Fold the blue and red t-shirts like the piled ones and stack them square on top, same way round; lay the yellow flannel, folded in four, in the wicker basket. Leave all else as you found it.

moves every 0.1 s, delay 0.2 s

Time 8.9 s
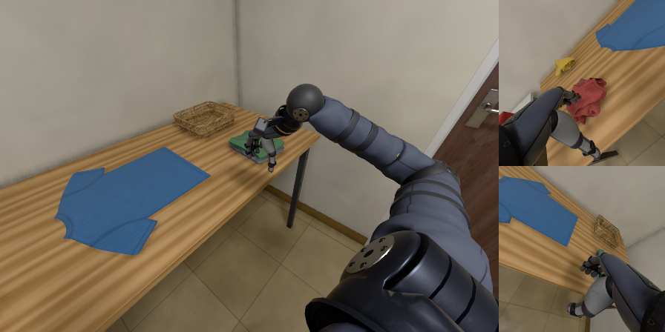C538 R510587365500600500435500576070t515505624i521589626m504590625r488590622l473590609e597573329 L379592236500600500565500424096t515512623i521394624m504394625r487393622l472396602e395587150 E460538

B500500486
B500500474
R502500500 L501499501 B500500464
B500500455
R501500500 B500500447
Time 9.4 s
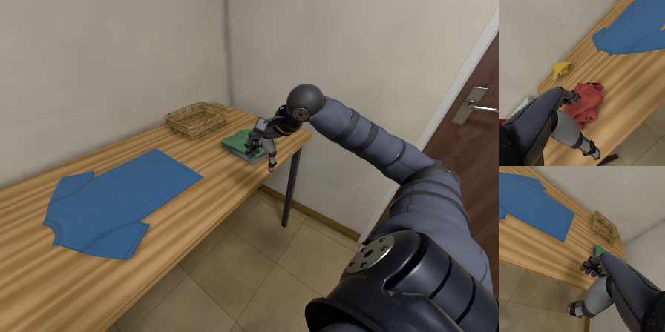C538 R510587365500600500435500576070t515505624i521589626m504589625r488590622l473590609e596574330 L379592236500600500565500424096t515512623i521394624m504394625r487393622l472396602e396587148 E460538

L500500501 B500500440
B500500433
R501500500 B500500428
B500500424
R501500500 L501500500 B500500421
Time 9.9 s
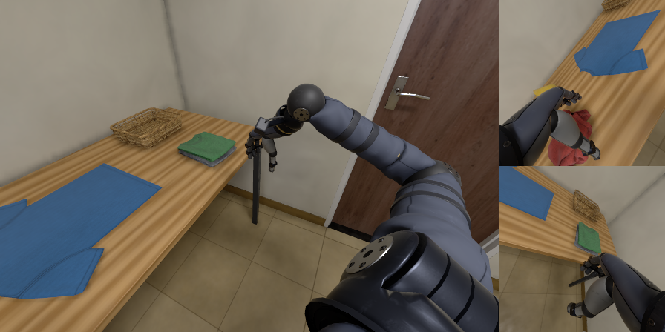C538 R511587365500600500435500576070t515504624i521589626m504589625r488590622l473590609e594573331 L379592236500600500565500424096t515512623i521394624m504394625r487393622l472396602e397587147 E460538

B500500419
B500500419
B500500420
B500500422
B500500426
